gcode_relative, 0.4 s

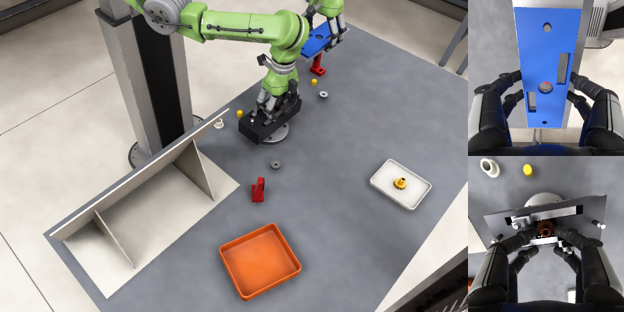R 532 -14 100, 0 0 -100, 13 99 0, 26, tips 18 -21 147, 18 21 147, -18 21 146, -18 -21 147. L 473 238 180, 0 0 -100, -100 0 0, 69, tips 18 42 146, 18 -43 146, -18 -43 146, -18 42 146. Base. Camera 948 -607 828, -42 43 -80, 71 70 1

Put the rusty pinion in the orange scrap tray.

T1 G91 G1 X0.0 Y0.0 Z0.0 A0.0 B0.0 C0.0 S16.7
T1 M100 (thumb) 0.0 5.8 -0.5
T1 M100 (index) 0.0 -5.6 0.0
T1 M100 (middle) 0.0 -4.5 0.1
T1 M100 (ring) 0.0 5.3 -0.1
T2 G91 G1 X0.0 Y0.0 Z0.0 A0.0 B0.0 C0.0 S54.1
